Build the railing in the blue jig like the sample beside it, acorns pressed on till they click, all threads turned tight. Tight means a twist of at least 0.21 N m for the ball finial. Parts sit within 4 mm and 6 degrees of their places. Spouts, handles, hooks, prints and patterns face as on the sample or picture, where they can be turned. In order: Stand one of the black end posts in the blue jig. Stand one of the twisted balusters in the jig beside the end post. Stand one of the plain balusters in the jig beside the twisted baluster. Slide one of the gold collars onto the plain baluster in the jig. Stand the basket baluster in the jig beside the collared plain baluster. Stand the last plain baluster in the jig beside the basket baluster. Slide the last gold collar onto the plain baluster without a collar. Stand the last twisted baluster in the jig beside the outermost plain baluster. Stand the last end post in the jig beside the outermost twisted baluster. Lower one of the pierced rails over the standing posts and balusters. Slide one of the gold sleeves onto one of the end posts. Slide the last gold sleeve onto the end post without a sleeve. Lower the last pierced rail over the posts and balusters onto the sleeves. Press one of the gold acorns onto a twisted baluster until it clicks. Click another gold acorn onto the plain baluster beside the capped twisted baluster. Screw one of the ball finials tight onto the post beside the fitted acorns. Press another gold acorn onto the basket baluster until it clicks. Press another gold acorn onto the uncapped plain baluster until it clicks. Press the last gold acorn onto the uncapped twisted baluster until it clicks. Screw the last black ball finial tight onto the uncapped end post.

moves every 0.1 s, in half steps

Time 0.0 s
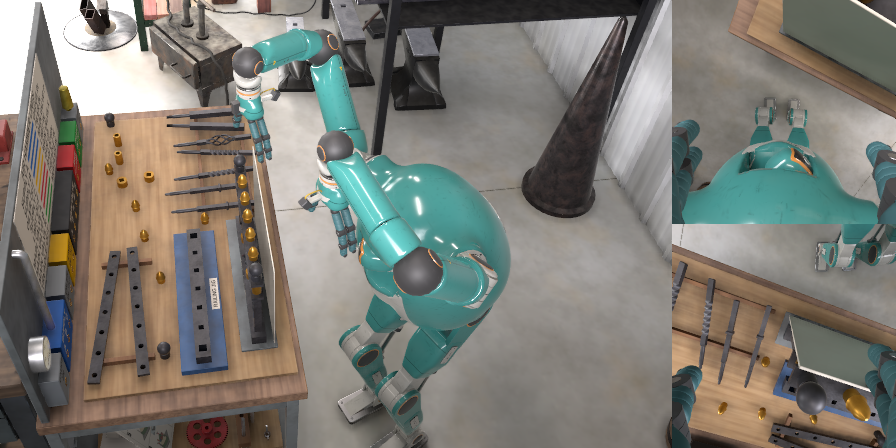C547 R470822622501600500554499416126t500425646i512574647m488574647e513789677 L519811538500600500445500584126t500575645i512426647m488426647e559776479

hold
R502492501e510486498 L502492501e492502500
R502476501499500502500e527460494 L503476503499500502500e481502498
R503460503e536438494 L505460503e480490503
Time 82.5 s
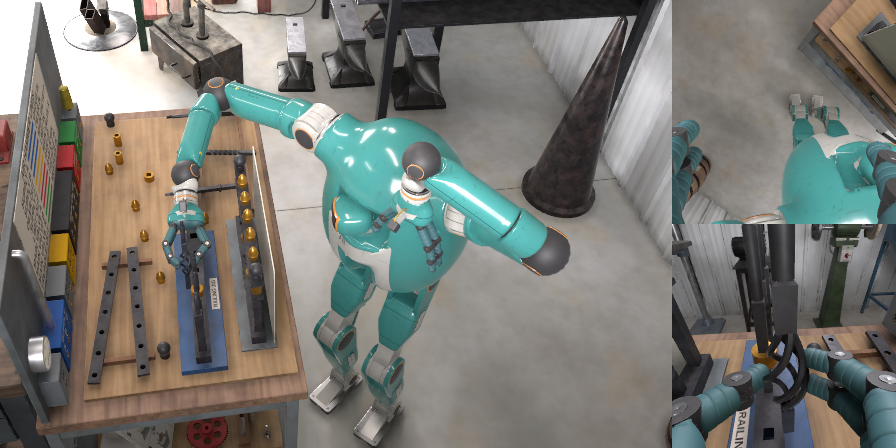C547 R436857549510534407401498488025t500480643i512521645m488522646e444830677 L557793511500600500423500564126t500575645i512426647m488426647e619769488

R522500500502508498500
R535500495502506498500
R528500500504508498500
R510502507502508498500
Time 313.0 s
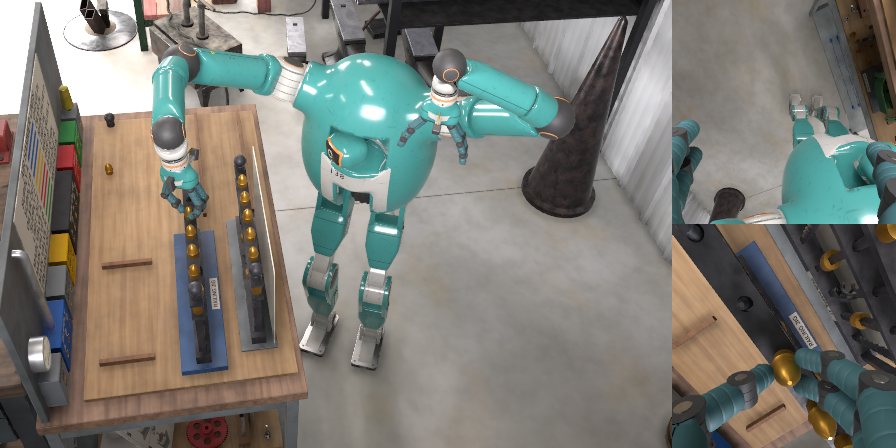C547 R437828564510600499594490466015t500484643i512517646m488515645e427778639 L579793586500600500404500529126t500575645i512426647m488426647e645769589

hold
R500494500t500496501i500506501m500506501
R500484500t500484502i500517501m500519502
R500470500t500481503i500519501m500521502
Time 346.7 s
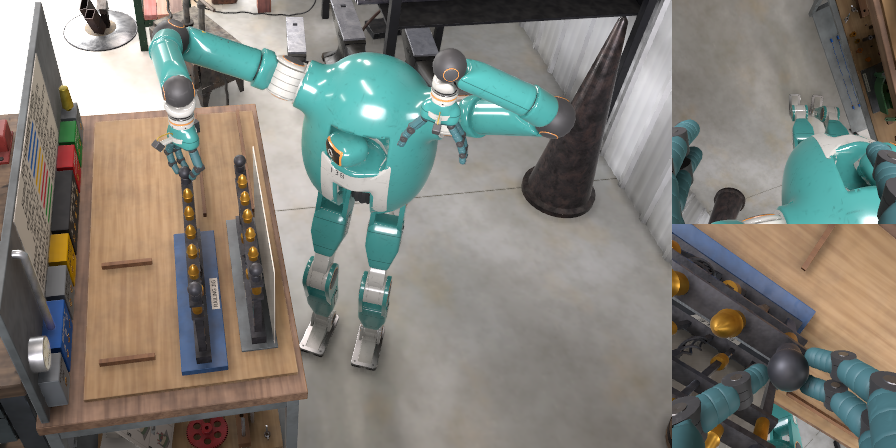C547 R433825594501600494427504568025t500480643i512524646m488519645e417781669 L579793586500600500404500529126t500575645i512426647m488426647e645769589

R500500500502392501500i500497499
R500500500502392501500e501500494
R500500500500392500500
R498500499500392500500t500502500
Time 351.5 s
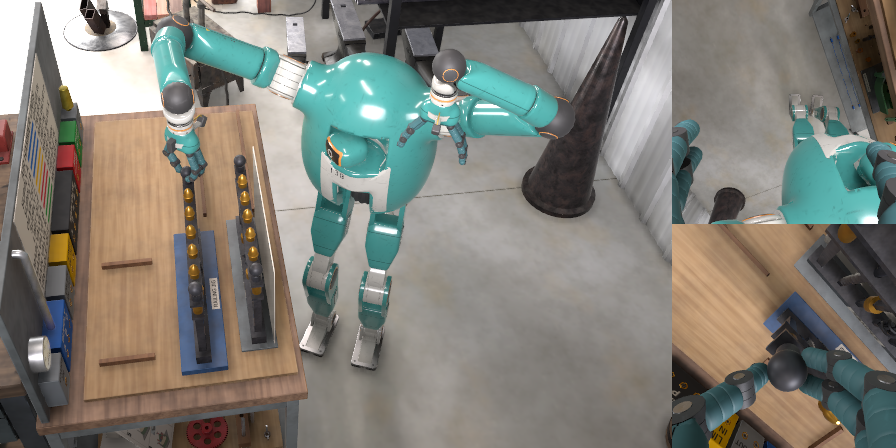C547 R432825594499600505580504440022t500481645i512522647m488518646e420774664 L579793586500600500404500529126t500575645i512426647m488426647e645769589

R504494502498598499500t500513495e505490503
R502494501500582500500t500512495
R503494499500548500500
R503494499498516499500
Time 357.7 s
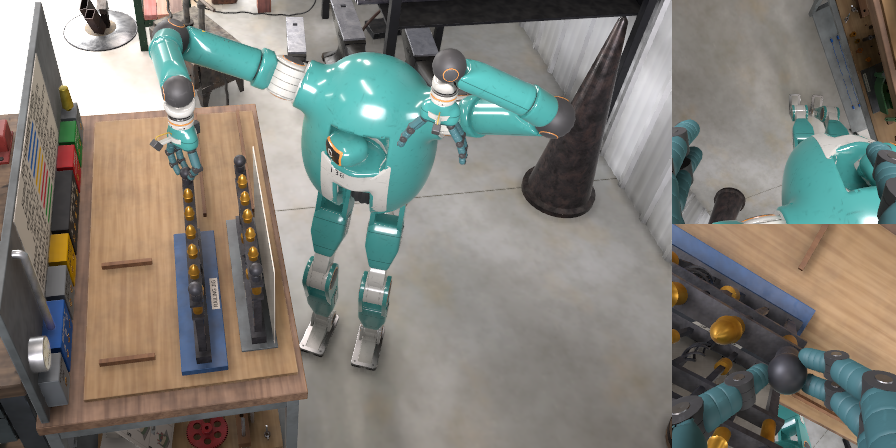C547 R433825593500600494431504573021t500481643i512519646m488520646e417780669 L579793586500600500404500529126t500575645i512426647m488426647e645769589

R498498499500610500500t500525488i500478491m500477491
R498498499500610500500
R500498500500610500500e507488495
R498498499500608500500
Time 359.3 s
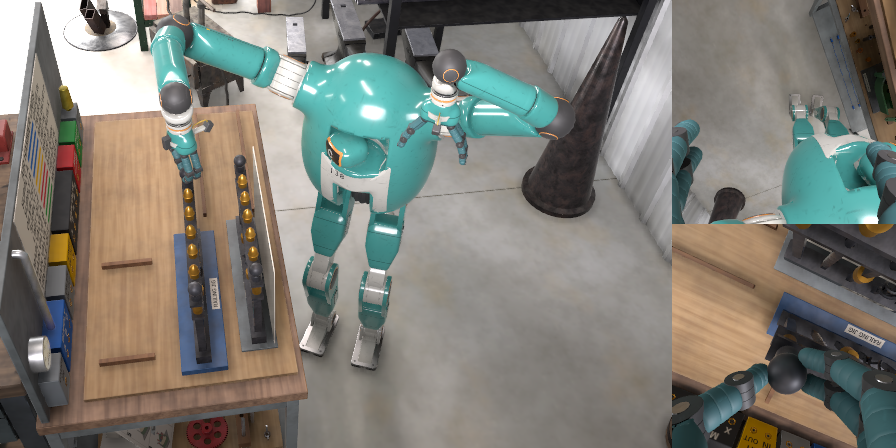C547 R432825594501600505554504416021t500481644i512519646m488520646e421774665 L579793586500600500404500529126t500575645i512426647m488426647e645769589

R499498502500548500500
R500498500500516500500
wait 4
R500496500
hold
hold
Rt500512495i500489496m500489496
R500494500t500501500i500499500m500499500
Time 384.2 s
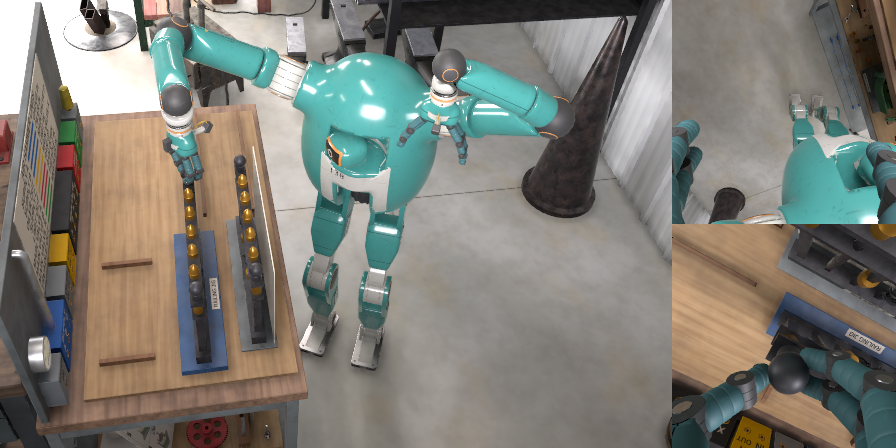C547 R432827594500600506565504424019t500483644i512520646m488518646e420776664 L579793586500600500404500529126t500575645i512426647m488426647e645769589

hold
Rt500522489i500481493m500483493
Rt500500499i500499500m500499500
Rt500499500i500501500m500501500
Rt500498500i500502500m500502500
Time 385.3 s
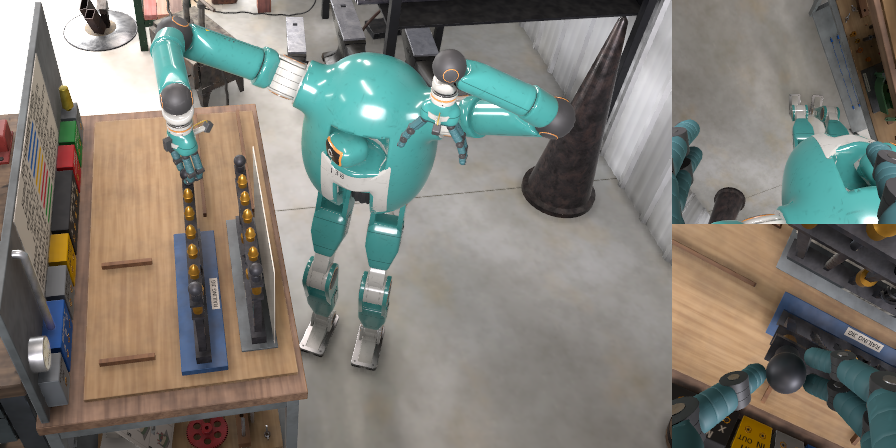C547 R432826594500600505564504424028t500478644i512524646m488522646e420775664 L579793586500600500404500529126t500575645i512426647m488426647e645769589

hold
Rt500501499
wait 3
R500492500t500495501i500504501m500506501
R500484500t500483502i500512501m500514501
R500472500t500485502i500512501e508486497
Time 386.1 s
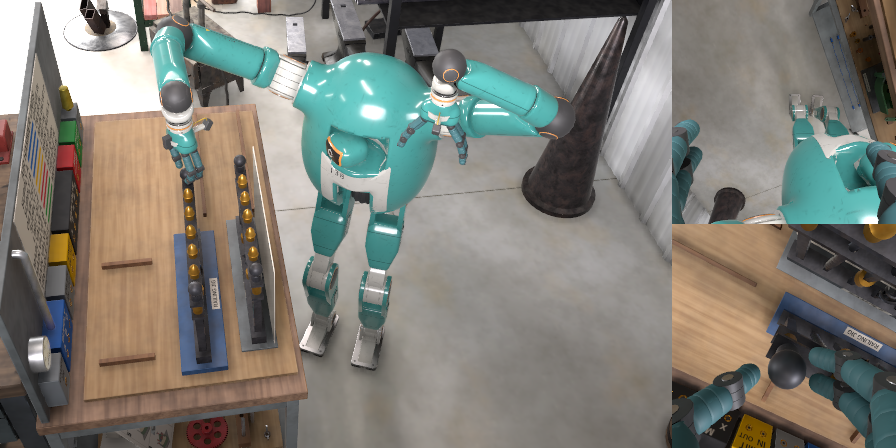C547 R432824594500600505564504423045t500469645i512530647m488530647e420775664 L579793586500600500404500529126t500575645i512426647m488426647e645769589

R502462501i500509500
R501456507497500501500m500504500
R499458515493500505500i500502500m500502500
R495466527486500511500t500499500
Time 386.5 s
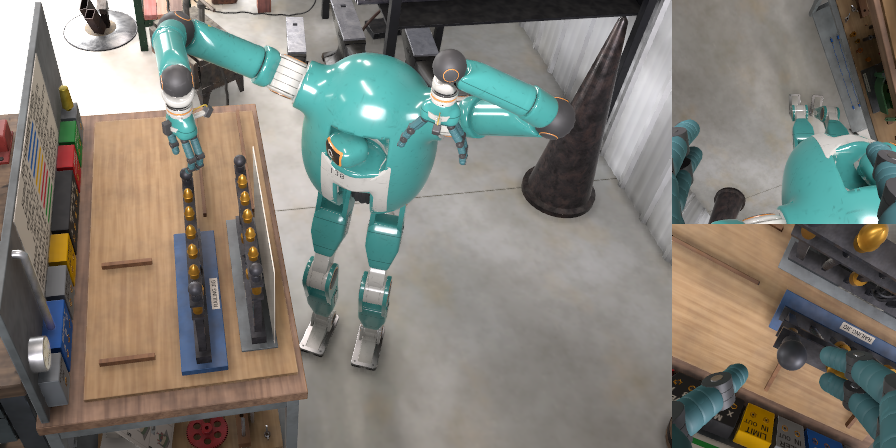C547 R432815596497600501564503423057t500463645i512536647m488536647e421773666 L579793586500600500404500529126t500575645i512426647m488426647e645769589

R493476539479500514500
R493482548476500517500
R494486551475500519500
R496490547476502517500
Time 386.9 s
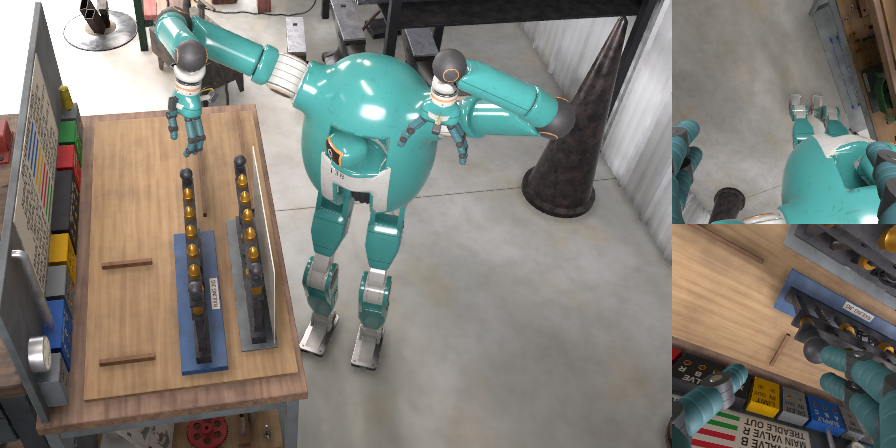C547 R430811606484597483564497423057t500462645i512536647m488536647e418779681 L579793586500600500404500529126t500575645i512426647m488426647e645769589

R495492540479502514500
R496494529486500511500
R498498517492500507500
R498498508
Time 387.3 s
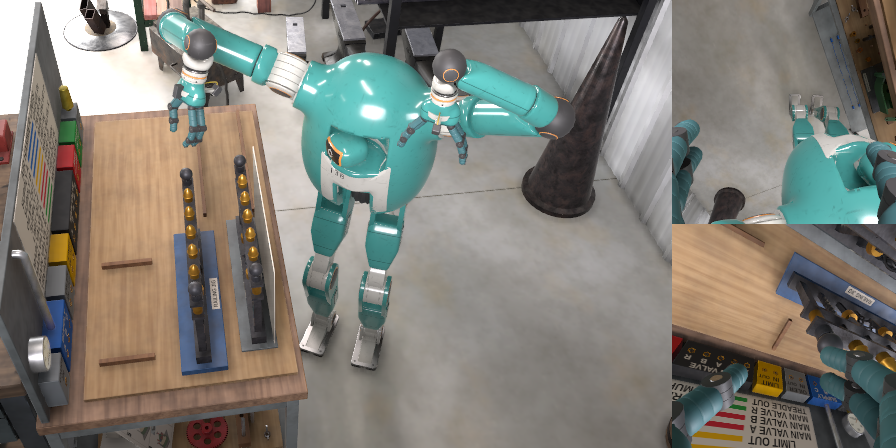C547 R430810612477594473564494423057t500462645i512536647m488536647e416785690 L579793586500600500404500529126t500575645i512426647m488426647e645769589

hold
R500500500
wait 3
R500502500
hold
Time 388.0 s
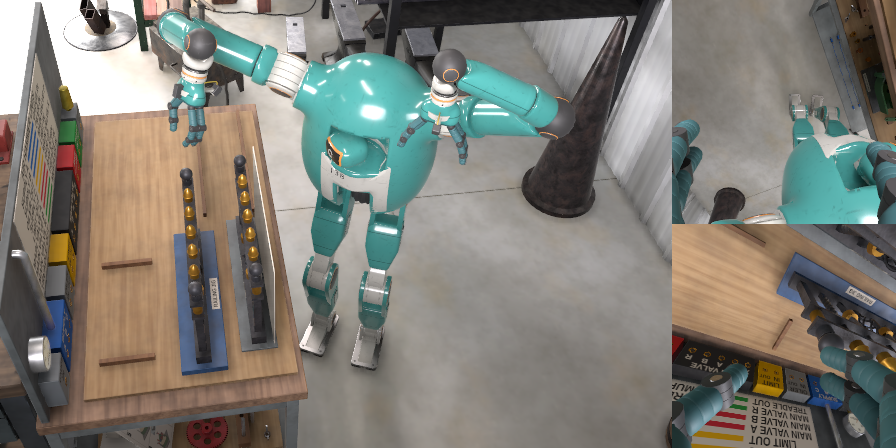C547 R429810612477594474564494423057t500462645i512536647m488536647e416786690 L579793586500600500404500529126t500575645i512426647m488426647e645769589

hold
hold
hold
hold
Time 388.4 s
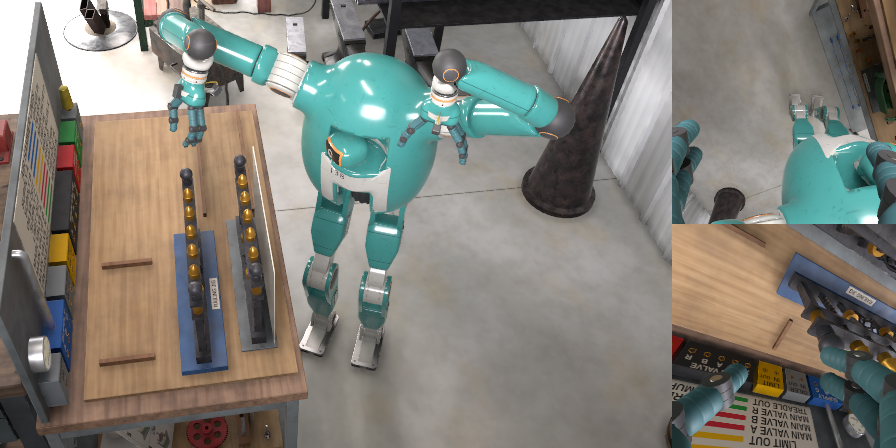C547 R429810612477594474564494423057t500462645i512536647m488536647e416786690 L579793586500600500404500529126t500575645i512426647m488426647e645769589

hold
hold
hold
hold
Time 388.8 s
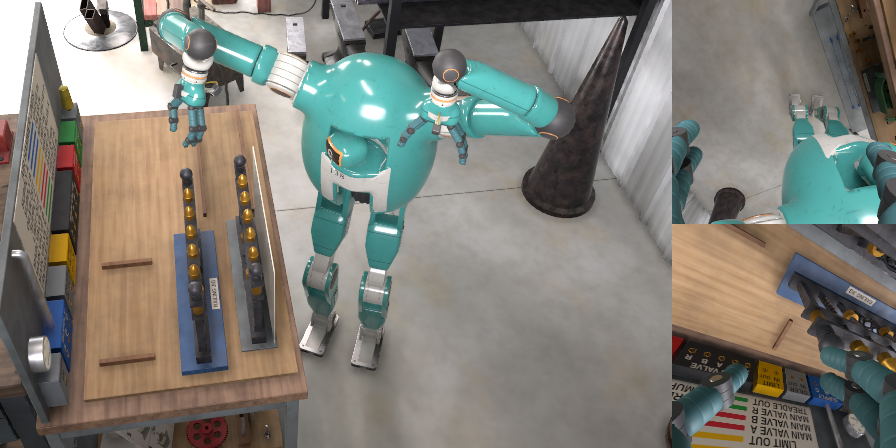C547 R429810612477594474564494423057t500462645i512536647m488536647e416786690 L579793586500600500404500529126t500575645i512426647m488426647e645769589

done
